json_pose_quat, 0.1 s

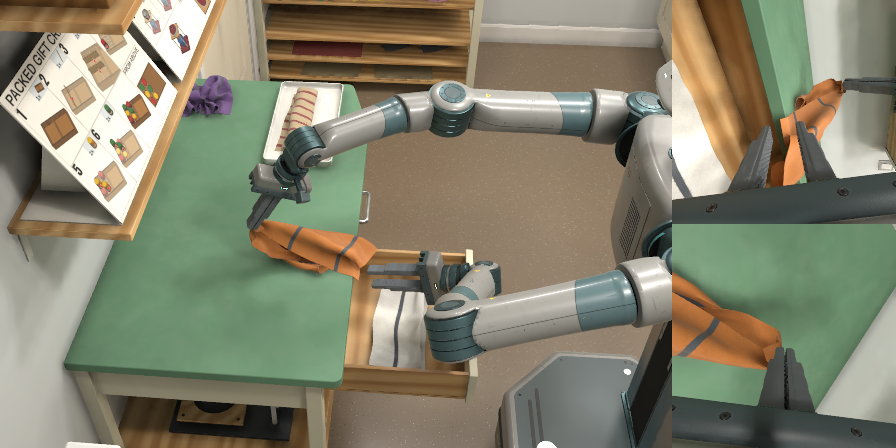R 933 -57 927, 50 1 -87, 82 31 48, 2. L 649 -17 808, 94 -21 -26, 25 -6 97, 34. Base. Camera 607 1267 2195, 7 -72 -69, -100 -9 -2
{"right": {"position": [0.933, -0.057, 0.927], "rotation": [0.207, 0.567, 0.782, 0.154], "gripper": 0.002}, "left": {"position": [0.649, -0.017, 0.808], "rotation": [0.474, 0.620, 0.495, 0.383], "gripper": 0.034}, "base": [0.000, 0.000, 0.000]}

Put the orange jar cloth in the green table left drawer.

{"right": {"position": [0.937, -0.056, 0.927], "rotation": [0.209, 0.567, 0.781, 0.154], "gripper": 0.004}, "left": {"position": [0.649, -0.017, 0.809]}}
